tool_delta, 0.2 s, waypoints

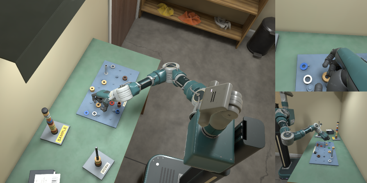R -100 1263 658, -29 91 -28, -69 1 72, 25, tips 16 19 106, 16 74 107, 6 44 74, -10 40 66, -22 40 59. Camera 1332, 8 85 52, 100 -10 0

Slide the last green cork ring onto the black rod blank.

R465541496490500520499t500500500i500500500m500500500r500500500l500500500
